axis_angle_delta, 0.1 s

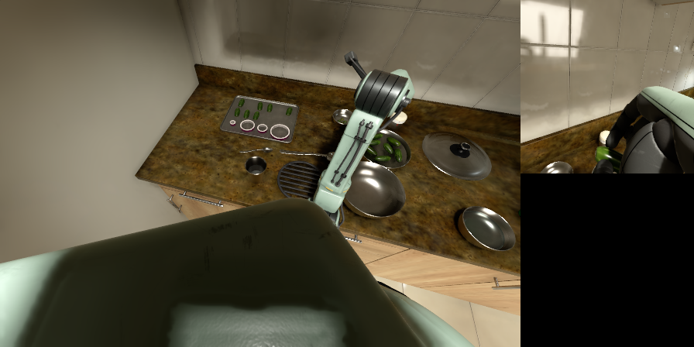R 481 479 1141, 14 55 -82, 97 11 24, 9, tips 24 36 129, 24 74 131, 8 54 76, -14 52 67. Base. Head 76 58. Camera 47 67 1526, 13 51 -85, 97 -24 0

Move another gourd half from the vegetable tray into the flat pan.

position: 0.0 0.0 0.0; gripper: 0.0; thumb: 0.0 0.6 -0.2; index: 0.1 -0.5 -0.2; middle: 0.0 0.0 0.0; ring: 0.0 0.0 0.0
base: -1.2 0.0 -4.8
